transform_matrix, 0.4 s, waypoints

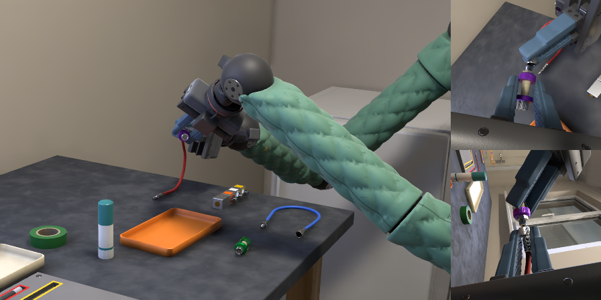R 894 36 1010, 75 63 19, -26 2 97, 12. L 896 86 1015, 35 -71 -61, -82 9 -57, 20. Camera 1172 1429 1352, -25 -93 -26, -97 25 4
right matrix: -0.610 -0.258 0.749 0.894 0.773 0.016 0.634 0.036 -0.175 0.966 0.190 1.010; gripper: 0.012
left matrix: -0.459 -0.816 0.351 0.896 -0.696 0.085 -0.713 0.086 0.552 -0.572 -0.607 1.015; gripper: 0.020

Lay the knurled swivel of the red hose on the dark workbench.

right matrix: -0.637 0.018 0.770 0.905 0.770 -0.012 0.638 0.008 0.020 1.000 -0.006 1.005; gripper: 0.000
left matrix: -0.372 -0.863 0.343 0.889 -0.713 0.028 -0.701 0.111 0.595 -0.505 -0.625 1.014; gripper: 0.000
